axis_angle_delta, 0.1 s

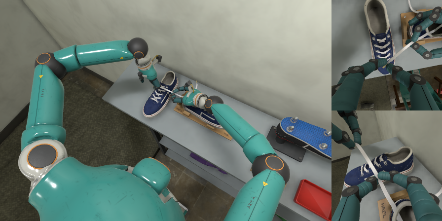R 524 155 884, 14 85 -51, 96 -24 -12, 15, tips 0 -17 146, 12 -8 133, -12 37 146. L 475 238 941, 0 -10 -100, -21 -97 9, 29, tips 0 7 144, 12 -7 146, -12 -72 147. Base. Camera 144 -131 1693, 31 31 -90, 54 -84 -10

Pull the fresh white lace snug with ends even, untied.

right position: 0.0 0.0 0.0; gripper: 1.4; thumb: 0.0 0.0 0.0; index: 0.0 0.0 0.0; middle: 0.0 0.1 0.0
left position: 0.0 0.0 0.0; gripper: 3.7; thumb: 0.0 0.6 0.0; index: 0.0 -0.4 -0.1; middle: 0.0 0.1 -0.1
base: 0.0 0.0 0.0
